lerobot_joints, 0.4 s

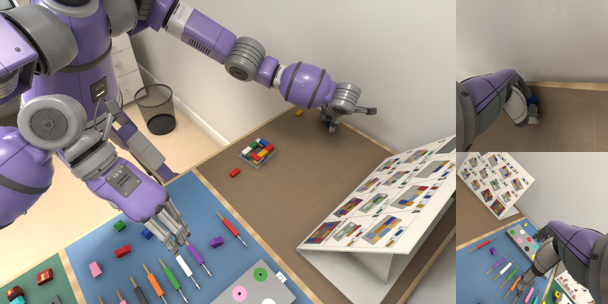R joints 69 62 -34 143 -129 97 -119, 419 -206 225, 0 0 -100, 100 0 0, 96, tips 15 -12 123, 21 106 124, 4 106 125, -13 107 122. L joints 80 19 -19 33 -9 -94 107, 577 431 -2, 0 0 -100, 37 -93 0, 8, tips 18 -30 107, 18 -61 108, 6 -44 74, -10 -41 66. Torso joints 404. Base. Camera 658 -331 655, -37 55 -75, 85 52 -4
{"right_j1.pos": 69.2, "right_j2.pos": 62.1, "right_j3.pos": -33.9, "right_j4.pos": 143.3, "right_j5.pos": -129.2, "right_j6.pos": 96.6, "right_j7.pos": -119.5, "right_grip.pos": 100, "right_thumb_x.pos": 14.9, "right_thumb_y.pos": -12.0, "right_thumb_z.pos": 123.1, "right_index_x.pos": 21.1, "right_index_y.pos": 105.6, "right_index_z.pos": 124.2, "right_middle_x.pos": 3.9, "right_middle_y.pos": 106.3, "right_middle_z.pos": 125.3, "right_ring_x.pos": -12.6, "right_ring_y.pos": 106.7, "right_ring_z.pos": 121.6, "left_j1.pos": 80.0, "left_j2.pos": 19.0, "left_j3.pos": -19.0, "left_j4.pos": 33.1, "left_j5.pos": -8.8, "left_j6.pos": -93.9, "left_j7.pos": 106.8, "left_grip.pos": 8, "left_thumb_x.pos": 17.6, "left_thumb_y.pos": -29.7, "left_thumb_z.pos": 106.7, "left_index_x.pos": 17.9, "left_index_y.pos": -61.3, "left_index_z.pos": 108.0, "left_middle_x.pos": 6.5, "left_middle_y.pos": -43.7, "left_middle_z.pos": 74.1, "left_ring_x.pos": -9.9, "left_ring_y.pos": -40.7, "left_ring_z.pos": 66.5, "t1.pos": 404.5, "forward.pos": 0.0, "left.pos": 0.0, "turn_left.pos": 0.0}

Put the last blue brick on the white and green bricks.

{"right_j1.pos": 69.2, "right_j2.pos": 62.1, "right_j3.pos": -33.9, "right_j4.pos": 143.3, "right_j5.pos": -129.2, "right_j6.pos": 96.6, "right_j7.pos": -119.5, "right_grip.pos": 100, "right_thumb_x.pos": 14.9, "right_thumb_y.pos": -12.0, "right_thumb_z.pos": 123.1, "right_index_x.pos": 21.1, "right_index_y.pos": 105.6, "right_index_z.pos": 124.3, "right_middle_x.pos": 3.9, "right_middle_y.pos": 106.3, "right_middle_z.pos": 125.3, "right_ring_x.pos": -12.6, "right_ring_y.pos": 106.7, "right_ring_z.pos": 121.6, "left_j1.pos": 80.1, "left_j2.pos": 19.0, "left_j3.pos": -19.0, "left_j4.pos": 33.1, "left_j5.pos": -8.8, "left_j6.pos": -93.8, "left_j7.pos": 106.7, "left_grip.pos": 2, "left_thumb_x.pos": 17.6, "left_thumb_y.pos": -31.7, "left_thumb_z.pos": 104.9, "left_index_x.pos": 18.6, "left_index_y.pos": -57.0, "left_index_z.pos": 106.3, "left_middle_x.pos": 5.7, "left_middle_y.pos": -43.8, "left_middle_z.pos": 74.8, "left_ring_x.pos": -9.9, "left_ring_y.pos": -40.7, "left_ring_z.pos": 65.5, "t1.pos": 404.5, "forward.pos": 0.1, "left.pos": 0.0, "turn_left.pos": 0.0}
